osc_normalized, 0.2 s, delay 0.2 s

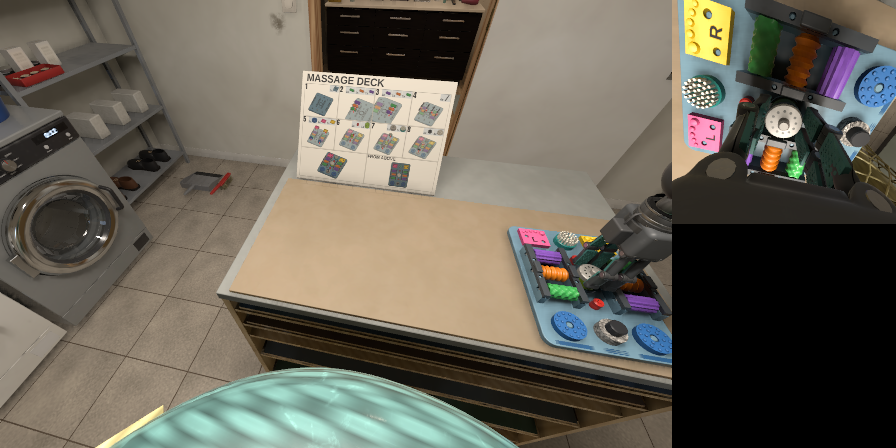R 601 -359 69, 1 0 -100, -99 -16 0, 45. Camera 125 26 540, 65 23 -73, 34 -94 0

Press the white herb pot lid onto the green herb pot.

[0.000, 0.000, -0.025, 0.000, 0.000, 0.000, 0.38]
